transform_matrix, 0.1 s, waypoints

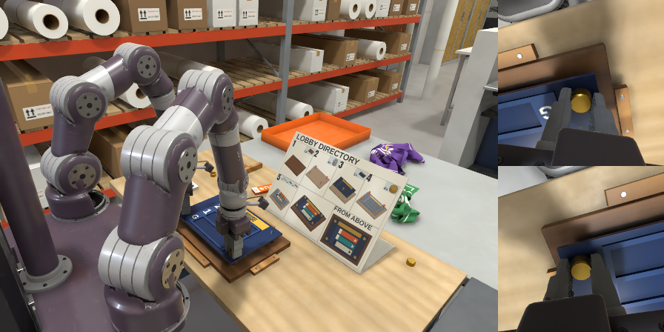R 367 -26 68, 0 0 -100, 8 100 0, 24. L 367 229 69, 1 0 -100, 42 91 0, 24. Base. Camera -77 -593 714, 58 67 -47, 76 -65 2
right matrix: -0.996 0.085 0.000 0.367 0.085 0.996 -0.005 -0.026 -0.001 -0.004 -1.000 0.068; gripper: 0.024
left matrix: -0.906 0.423 0.008 0.367 0.423 0.906 0.000 0.229 -0.008 0.004 -1.000 0.069; gripper: 0.024
base: 0.000 0.000 0.000

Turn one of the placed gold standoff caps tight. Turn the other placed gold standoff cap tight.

right matrix: -0.561 0.827 -0.004 0.366 0.827 0.561 -0.003 -0.026 -0.001 -0.005 -1.000 0.067; gripper: 0.000
left matrix: -0.237 0.972 0.006 0.367 0.972 0.237 0.005 0.229 0.003 0.007 -1.000 0.069; gripper: 0.000
base: -0.001 -0.001 0.000
